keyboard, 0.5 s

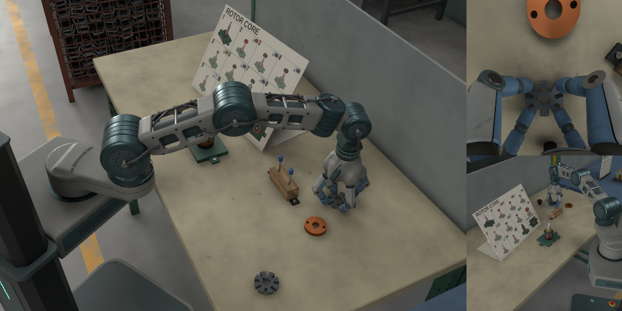R 281 1008 940, 0 100 0, -20 0 98, 51, tips 0 -35 155, 35 0 156, 0 35 156, -35 0 156. Base. Camera 1024, 0 67 74, 100 0 0

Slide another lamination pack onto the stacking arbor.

> a37 r76 w24 e1 x15 thumb 0 -1 1
